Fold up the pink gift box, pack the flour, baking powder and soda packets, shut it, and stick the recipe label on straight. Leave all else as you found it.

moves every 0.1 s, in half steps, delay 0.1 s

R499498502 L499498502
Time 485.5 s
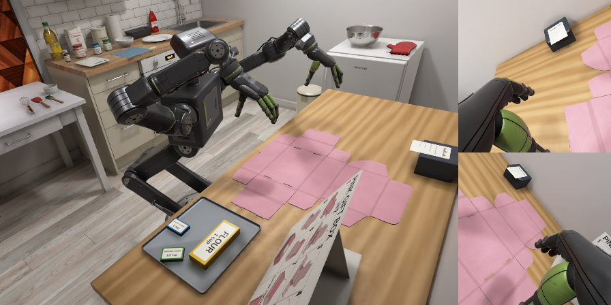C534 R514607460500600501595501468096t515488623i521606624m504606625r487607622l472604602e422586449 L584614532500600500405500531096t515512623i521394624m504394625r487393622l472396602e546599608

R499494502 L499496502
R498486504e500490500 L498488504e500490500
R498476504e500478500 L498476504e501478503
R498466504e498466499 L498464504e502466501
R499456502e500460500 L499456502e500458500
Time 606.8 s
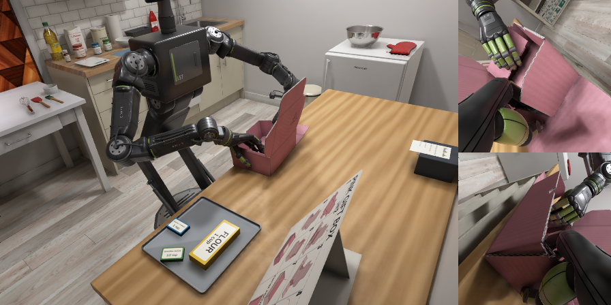C534 R511662480549583474555493583058t514521624i522592625m504596626r488587621l473587610e403633462 L545665522513594470569513571000t514458623i524446626m504447624r487448623l472447610e544619624

R503498499t506528492i499474498r500496500
hold
hold
hold
Ri499499501m500513499r499489500l497496501
Ri500513499m500514499l498487502
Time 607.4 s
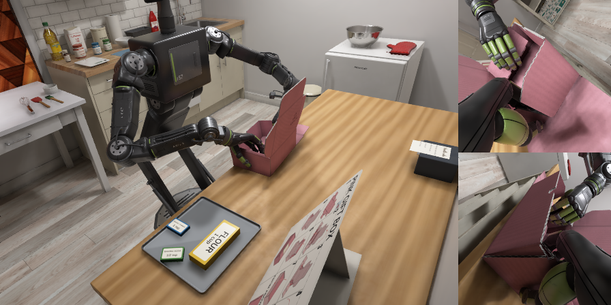C534 R511662480549583474555494583057t515519624i522589625m504594625r488585622l473587610e404633463 L545665521513594470568513572000t514458623i524446626m504447624r487448623l472447610e544619624

Ri500514498m501514499l498487502
Rt503527492i500514496m500514497r501488500l499487501
Rt501524493i501513496m500509499l500487500
Ri501505499r502486499l501487499
R506504507i500499501m500502501l503488498
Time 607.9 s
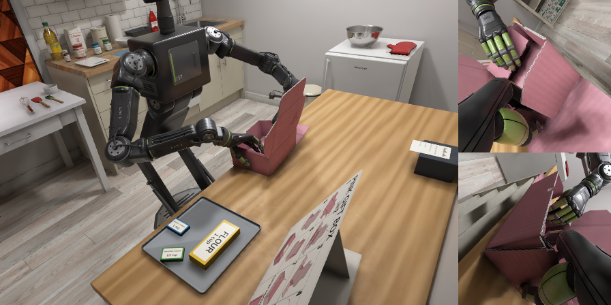C534 R510661479550583475554492584072t518525624i523609621m504614623r486587622l470570612e403633462 L545665521513595470568513572000t514458623i524446626m504447624r487449623l472448610e544619624

Rt500523492i500498501l503488498
hold
Ri500501500l505489497
hold
Rr501489499
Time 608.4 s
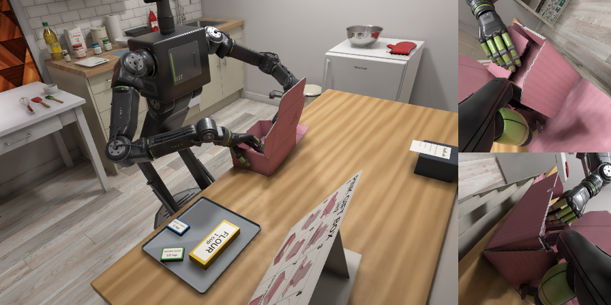C534 R511661479551583475554492584075t518523624i523610622m504616624r486584622l470562611e403633462 L545665521513595470568513572000t514458623i524446626m504447624r487448623l472448610e544619624

R505504504504504502500t500519495i500501500r501492499l502495499
R514496508510512498500t500507499i500501500r500497500l501498500
R522488514517520492500t500499500r500501500l500501500
R523476517523520488500t500499500i500502499r500505500l500503500
R517468516526514485500t500500499i500504498r500508500l500502500
R510464517525512489500t498480500i499501500m500495501r500516499l501520499
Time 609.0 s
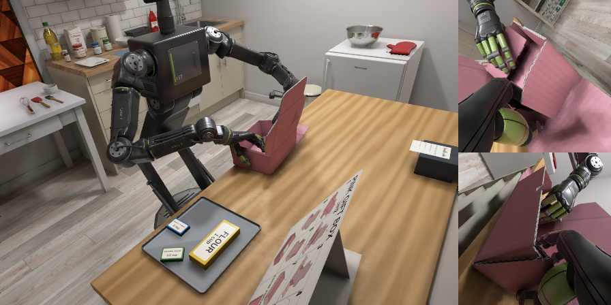C534 R513659481552582478562482577086t518513625i523611622m504616624r486585622l470563611e403635464 L545665521514595470568513572000t514458623i524446626m504447624r487449623l472448609e544619624

R501462518520514494500t498480499i499496502m500493501r501514499l502531496
R492468518514522498500t499480497i498493503m500492501r501511499l502534493
R485476515509528500500t499490498i499493503r501506500l502517495
R478488515505532504500t499498499i499494502m500497500l501509496
R477498514500534509500t499502501r500501500l500504498
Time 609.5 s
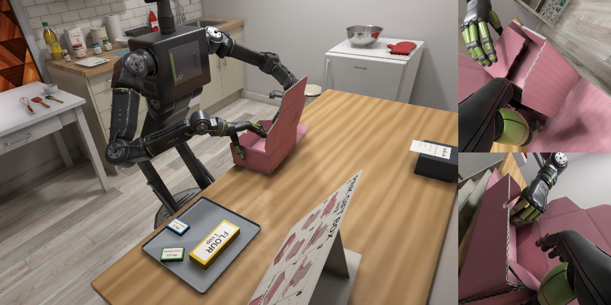C534 R512650485554582481572467561096t516488623i521608623m504608625r487603622l472599605e399638468 L546665522513595470568513572000t514458623i524446626m504447624r487449623l472448609e544619624

R475504513496536514500i500497501m500497500
R475508511493534516500m500496500e514536543
R473510506493532516500e517532540
R472512505493532516500t501502500e520526535
R476514509494532519500t501501500
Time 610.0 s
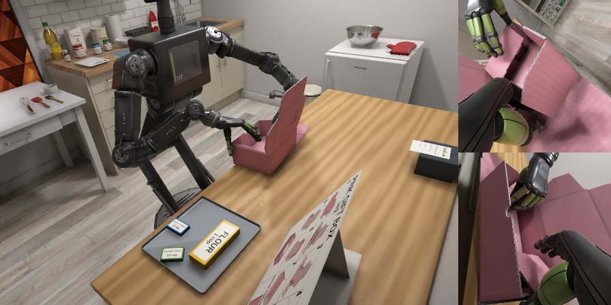C534 R503650487536586464591478536096t514490624i521603625m504604625r487604622l472602603e400647478 L546665522513595470568513572000t514458623i524446626m504447624r487449623l472448609e544619624

R485512513494528519500
R499508517495520515500
R507504518497512512500
R508502512
R505502504501502503500
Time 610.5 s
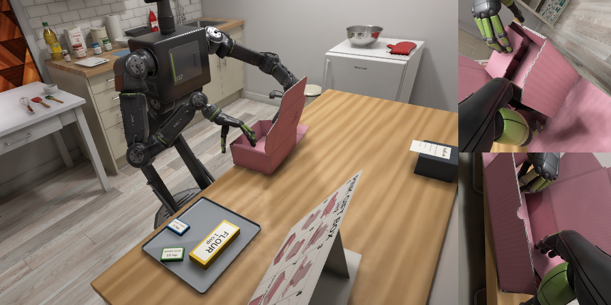C534 R499653491514588454598492516096t515491624i521603625m504603625r487604622l472603603e410652485 L546665522513595470568513572000t514458623i524446626m504447624r487449623l472448609e544619624

hold
hold
R512498499499498502500
R521498498498496504500
R525498493500496504500
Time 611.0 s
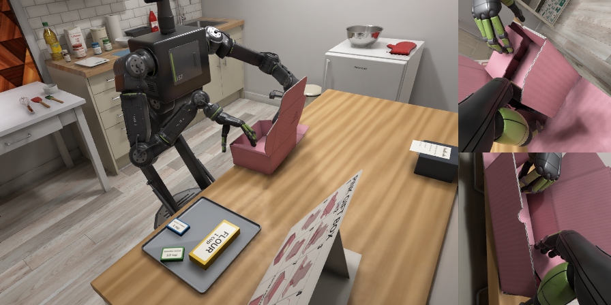C534 R500653491513588454599493515096t515491624i521603625m504603625r487604622l472603603e412652486 L546665522513595470568513572000t514458623i524446626m504447624r487449623l472448609e544619624

R520498489500496504500
R516498488499496502500
R514500489499496502500
R511502490t499500500
R508502491
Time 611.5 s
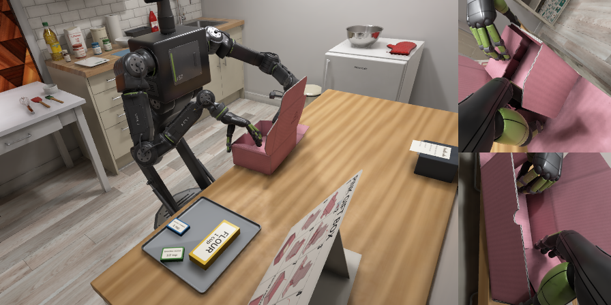C534 R504652489512588454598496519096t516491624i521603625m504603625r487604622l472603603e416650484 L546665522513595470568513572000t514458623i524446626m504447624r487449623l472448609e544619624

Rt498500500
hold
R504500500t498501500
hold
R503502499t499504501i500494500m500494500r500494500l500496502
